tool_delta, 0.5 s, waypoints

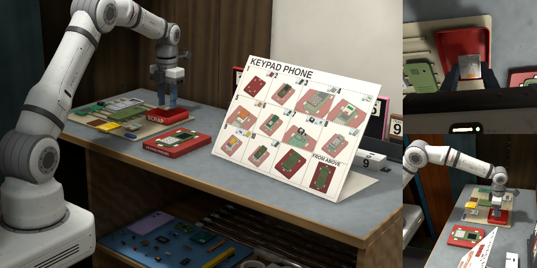R -105 599 1872, 0 100 -1, 77 0 -64, 39. Camera 665, 0 35 94, 100 -1 0

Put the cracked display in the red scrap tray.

R508488509501501501494
